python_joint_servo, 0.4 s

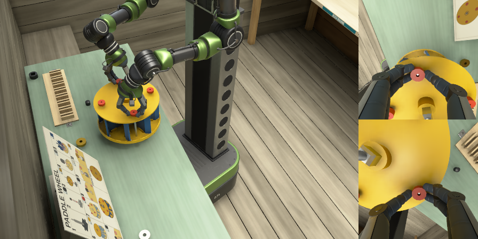R joints -21 -6 105 40 -102 89, 365 -38 190, 0 0 -100, 49 -87 0, 21, tips 0 -20 145, 12 18 146, -12 19 146. L joints -6 -13 111 21 -64 146, 431 151 189, -1 0 -100, 81 -59 -1, 20, tips 0 19 145, 12 -17 146, -12 -19 147. Torso joints 816. Base. Camera 978 1082 1230, -45 -54 -71, -77 64 -1
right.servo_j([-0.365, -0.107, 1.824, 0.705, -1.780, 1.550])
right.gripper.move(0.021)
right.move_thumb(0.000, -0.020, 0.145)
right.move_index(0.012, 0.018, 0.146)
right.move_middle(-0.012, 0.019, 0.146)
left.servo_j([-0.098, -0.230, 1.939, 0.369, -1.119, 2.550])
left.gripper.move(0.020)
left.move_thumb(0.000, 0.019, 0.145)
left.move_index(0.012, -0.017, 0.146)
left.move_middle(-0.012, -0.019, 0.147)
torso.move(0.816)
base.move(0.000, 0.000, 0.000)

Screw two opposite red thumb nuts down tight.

right.servo_j([-0.448, -0.275, 1.976, 0.428, -1.142, 2.444])
right.gripper.move(0.004)
right.move_thumb(0.000, -0.004, 0.138)
right.move_index(0.012, 0.006, 0.142)
right.move_middle(-0.012, 0.005, 0.142)
left.servo_j([-0.002, -0.071, 1.787, 0.703, -1.735, 1.603])
left.gripper.move(0.004)
left.move_thumb(0.000, 0.008, 0.141)
left.move_index(0.012, -0.011, 0.144)
left.move_middle(-0.012, -0.010, 0.143)
